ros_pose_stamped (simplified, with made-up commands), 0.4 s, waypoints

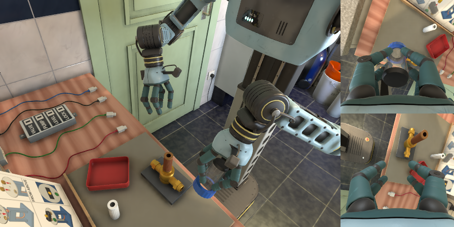R 406 -117 206, 14 42 -89, 92 26 27, 45, tips 19 -31 131, 19 31 131, -19 31 131, -19 -31 131. L 480 168 222, 39 -6 -92, 37 -91 21, 14, tips 19 14 131, 19 -16 130, -19 -19 131, -19 17 131. Base. Camera 763 298 688, -51 -52 -68, -75 66 7
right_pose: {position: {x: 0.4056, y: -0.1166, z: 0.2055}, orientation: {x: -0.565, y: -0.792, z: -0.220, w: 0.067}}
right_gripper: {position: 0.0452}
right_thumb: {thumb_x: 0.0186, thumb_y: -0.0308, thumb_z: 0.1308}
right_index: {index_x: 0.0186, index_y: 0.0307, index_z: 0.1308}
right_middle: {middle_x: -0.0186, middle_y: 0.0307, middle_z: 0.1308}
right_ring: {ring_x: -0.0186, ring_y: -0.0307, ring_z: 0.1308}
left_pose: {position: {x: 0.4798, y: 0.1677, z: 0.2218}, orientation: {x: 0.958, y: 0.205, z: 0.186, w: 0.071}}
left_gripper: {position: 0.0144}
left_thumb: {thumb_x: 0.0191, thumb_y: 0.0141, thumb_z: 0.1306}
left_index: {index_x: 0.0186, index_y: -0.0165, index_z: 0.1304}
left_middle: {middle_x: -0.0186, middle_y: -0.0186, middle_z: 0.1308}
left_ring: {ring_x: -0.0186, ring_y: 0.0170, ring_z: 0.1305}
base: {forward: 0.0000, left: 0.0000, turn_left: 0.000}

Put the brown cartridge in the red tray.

right_pose: {position: {x: 0.4169, y: -0.0865, z: 0.1952}, orientation: {x: -0.684, y: -0.672, z: -0.272, w: 0.079}}
right_gripper: {position: 0.0457}
right_thumb: {thumb_x: 0.0186, thumb_y: -0.0311, thumb_z: 0.1306}
right_index: {index_x: 0.0186, index_y: 0.0310, index_z: 0.1309}
right_middle: {middle_x: -0.0186, middle_y: 0.0310, middle_z: 0.1309}
right_ring: {ring_x: -0.0186, ring_y: -0.0310, ring_z: 0.1309}
left_pose: {position: {x: 0.4805, y: 0.1820, z: 0.2213}, orientation: {x: 0.955, y: 0.203, z: 0.204, w: 0.075}}
left_gripper: {position: 0.0002}
left_thumb: {thumb_x: 0.0181, thumb_y: 0.0058, thumb_z: 0.1276}
left_index: {index_x: 0.0196, index_y: -0.0045, index_z: 0.1264}
left_middle: {middle_x: -0.0176, middle_y: -0.0045, middle_z: 0.1258}
left_ring: {ring_x: -0.0176, ring_y: 0.0049, ring_z: 0.1265}
